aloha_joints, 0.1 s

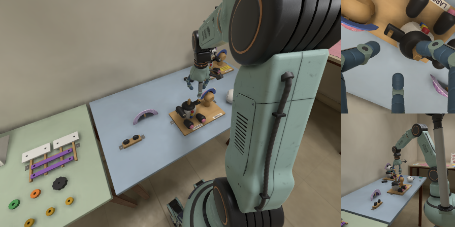R joints 25 14 102 -2 54 -112, 414 -219 203, 0 -10 -99, 2 99 -10, 54, tips 0 -35 146, 30 18 147, -30 17 146. Torso joints 273. Base. Head -31 52. Camera 37 173 675, 53 -32 -79, -51 -86 0
[0.441, 0.247, 1.782, -0.040, 0.941, -1.963, 0.38, 0.000, -0.035, 0.146, 0.030, 0.018, 0.147, -0.030, 0.017, 0.146, 0.273, 0.000, 0.000, 0.000, -0.540, 0.908]

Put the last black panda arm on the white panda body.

[0.440, 0.247, 1.782, -0.041, 0.941, -1.962, 0.38, 0.000, -0.036, 0.146, 0.030, 0.017, 0.147, -0.030, 0.017, 0.146, 0.273, 0.004, -0.033, 0.000, -0.539, 0.908]
